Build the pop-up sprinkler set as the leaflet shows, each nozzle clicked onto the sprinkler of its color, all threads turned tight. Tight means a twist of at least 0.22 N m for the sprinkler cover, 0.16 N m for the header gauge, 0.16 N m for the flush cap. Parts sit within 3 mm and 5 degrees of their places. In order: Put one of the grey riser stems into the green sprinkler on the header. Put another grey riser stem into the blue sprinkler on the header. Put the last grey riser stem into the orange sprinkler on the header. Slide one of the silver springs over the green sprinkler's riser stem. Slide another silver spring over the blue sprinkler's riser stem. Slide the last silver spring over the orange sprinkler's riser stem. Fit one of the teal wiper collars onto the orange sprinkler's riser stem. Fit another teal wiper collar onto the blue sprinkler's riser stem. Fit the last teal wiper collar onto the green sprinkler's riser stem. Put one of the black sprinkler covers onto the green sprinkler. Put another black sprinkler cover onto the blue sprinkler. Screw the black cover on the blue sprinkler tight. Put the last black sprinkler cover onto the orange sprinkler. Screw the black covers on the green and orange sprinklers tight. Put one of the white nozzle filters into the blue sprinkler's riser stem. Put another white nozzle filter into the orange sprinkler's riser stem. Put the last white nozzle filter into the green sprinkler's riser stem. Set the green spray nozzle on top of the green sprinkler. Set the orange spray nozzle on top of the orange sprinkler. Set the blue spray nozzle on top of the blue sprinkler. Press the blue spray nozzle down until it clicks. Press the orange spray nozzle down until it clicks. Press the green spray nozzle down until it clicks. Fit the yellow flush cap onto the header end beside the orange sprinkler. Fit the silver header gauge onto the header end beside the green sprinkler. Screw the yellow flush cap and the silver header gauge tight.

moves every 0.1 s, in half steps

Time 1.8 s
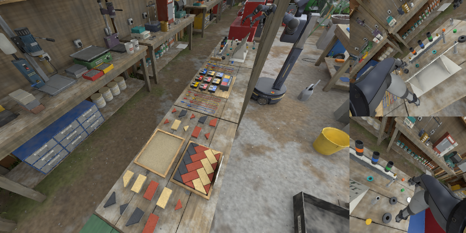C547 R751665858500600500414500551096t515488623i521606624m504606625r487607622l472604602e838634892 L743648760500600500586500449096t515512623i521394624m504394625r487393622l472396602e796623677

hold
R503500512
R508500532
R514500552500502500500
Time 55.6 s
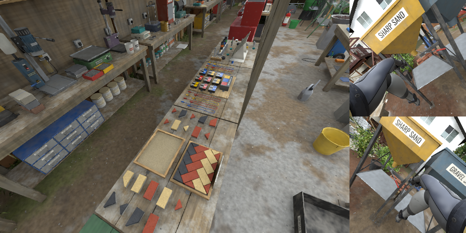C547 R394657000490586451484450415096t515488623i521606624m504606625r487607622l472604602e413689000 L484663000474587457544550574096t515512623i521394624m504394625r487393622l472396602e540688000

B541498448
L496500498 B545498444
R496502498 B549497439
B552497433
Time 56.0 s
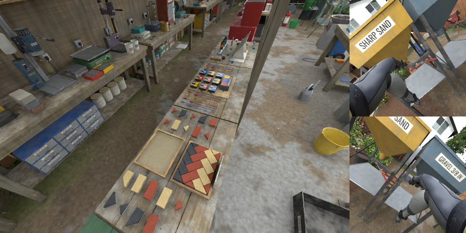C547 R370657000482587453469450419096t515488623i521606624m504606625r487607622l472604602e404689000 L451663000467587462557550566096t515512623i521394624m504394625r487393622l472396602e520688000

B555496431
B558496428
R497500503 B560496426
L497500501 B562495424
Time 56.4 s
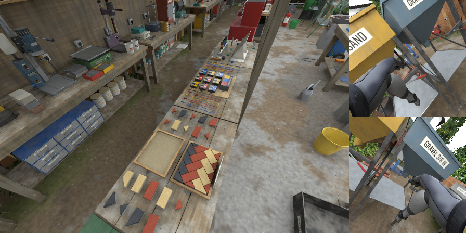C547 R339657000472587458452450428096t515488623i521606624m504606625r487607622l472604602e393688000 L405663000460587470570550551096t515512623i521394624m504394625r487393622l472396602e489688000

B563495420
B564495420
B565495419
B566494418
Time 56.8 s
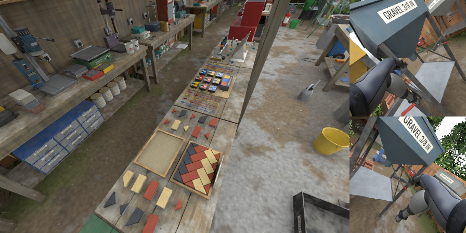C547 R307658000463587467435450442096t515488623i521606624m504606625r487607622l472604602e379688000 L351663000454587482580550532096t515512623i521394624m504394625r487393622l472396602e448688000

B566494418
B566494420
B565495421
B563495422
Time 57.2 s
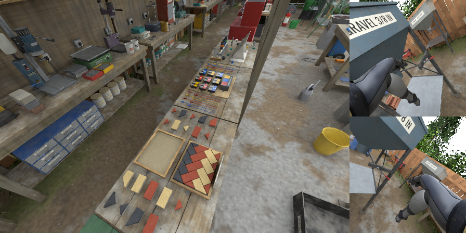C547 R278658000455587477423450461096t515488623i521606624m504606625r487607622l472604602e364688000 L299663000451587494586550511096t515512623i521394624m504394625r487393622l472396602e401688000

B561495423
B559495426
B557495430
B555495433
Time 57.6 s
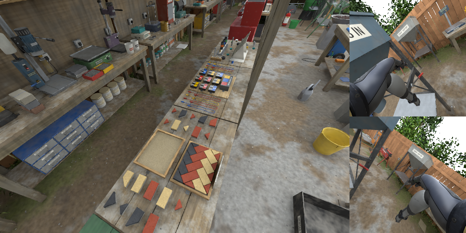C547 R259658000451587489416450480096t515488623i521606624m504606625r487607622l472604602e353688000 L256663000451587506586550490096t515512623i521394624m504394625r487393622l472396602e357688000

R502500501 B552496437
B548496443
B544497447
L504498500 B540497453
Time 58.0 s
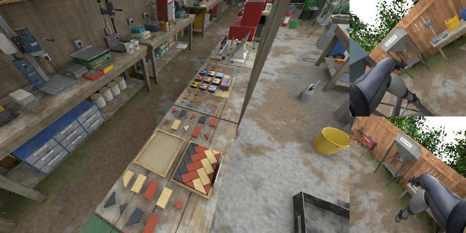C547 R248658000450587498413450497096t515488623i521606624m504606625r487607622l472604602e344688000 L225663000453587515583550473096t515512623i521394624m504394625r487393622l472396602e321688000

R503498499 B536498459
B532498465
B528498470
B523499477
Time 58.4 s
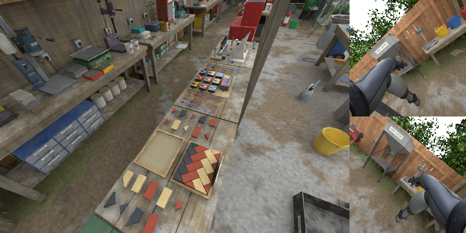C547 R243658000450587505414450509096t515488623i521606624m504606625r487607622l472604602e339688000 L208663000455587521578550463096t515512623i521394624m504394625r487393622l472396602e299688000

L503498497 B518499485
R502498496 B512499488
B507499492
hold
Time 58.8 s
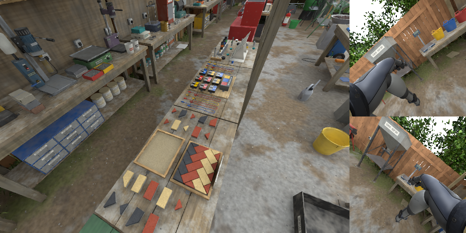C547 R241658000451587507414450512096t515488623i521606624m504606625r487607622l472604602e336688000 L202663000456587523577550459096t515512623i521394624m504394625r487393622l472396602e291688000

hold
hold
hold
hold
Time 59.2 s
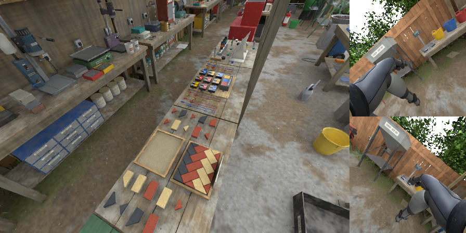C547 R241657000450587507414450512096t515488623i521606624m504606625r487607622l472604602e336688000 L202663000456587523577550460096t515512623i521394624m504394625r487393622l472396602e291688000

hold
hold
hold
hold
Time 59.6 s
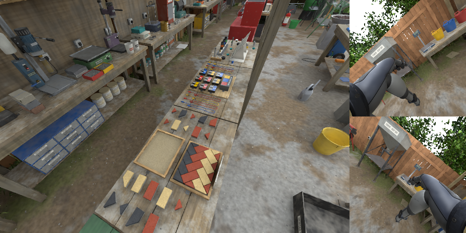C547 R241658000450587507414450512096t515488623i521606624m504606625r487607622l472604602e336688000 L202663000456587523577550459096t515512623i521394624m504394625r487393622l472396602e291688000

B502500500
B508500500
B516500501
B525500504
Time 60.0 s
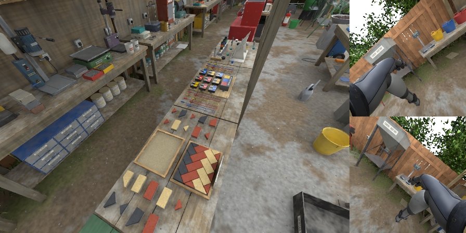C547 R240657000450586508415450513096t515488623i521606624m504606625r487607622l472604602e334688000 L200662000456586524576550458096t515512623i521394624m504394625r487393622l472396602e287688000

B534501507
B542501507
B548501506
B553501505
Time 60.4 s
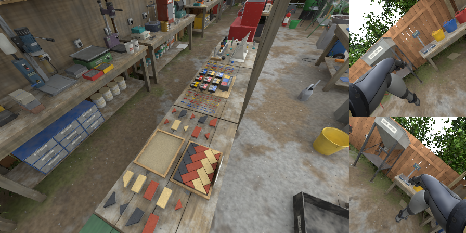C547 R223657000450587508415450513096t515488623i521606624m504606625r487607622l472604602e318689000 L183663000456587524576550458096t515512623i521394624m504394625r487393622l472396602e271688000

B558501504
B563502503
B567502502
B568502499
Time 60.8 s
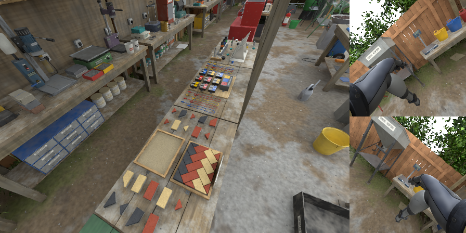C547 R198657000450586507414450513096t515488623i521606624m504606625r487607622l472604602e293688000 L158662000456587524576550459096t515512623i521394624m504394625r487393622l472396602e246688000

B569501497
B569501497
B567501497
B564501497
